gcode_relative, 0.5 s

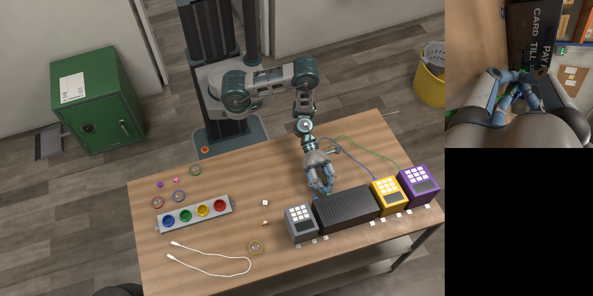R 621 241 824, 95 1 -31, 23 -70 67, 0, tips 0 -11 156, 8 0 154, 0 8 153, -11 0 155. Base. Camera 1169 -155 2186, -53 4 -84, 26 96 -12

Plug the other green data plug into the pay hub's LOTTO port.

G91 G1 X-10.4 Y3.9 Z1.4 A0.0 B0.0 C0.0 S0.0
M100 (thumb) 0.0 -4.8 3.3
M100 (index) 8.0 0.0 5.2
M100 (middle) 0.0 7.8 4.9
M100 (ring) -7.9 0.0 5.3
M100 (base) 0.4 0.0 -0.1
